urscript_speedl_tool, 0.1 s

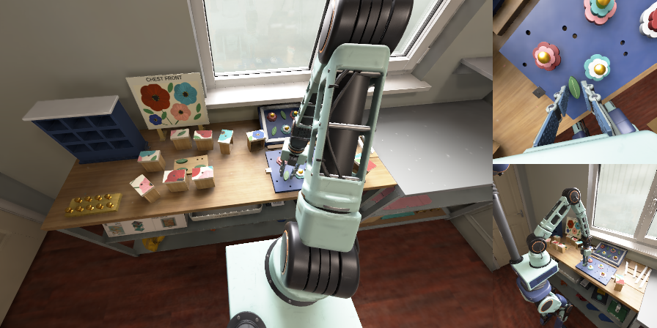R 187 695 450, 0 100 0, 95 0 -31, 32. Base. Head -8 54. Camera 740, 0 81 59, 100 0 0

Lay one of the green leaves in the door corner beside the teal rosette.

speedl(in_tool([0.003, 0.000, -0.033, 0.00, 0.00, 0.00]), a=5)
rq_move(196)
set_base([0.000, 0.000, 0.00])
set_head([0.00, 0.00])
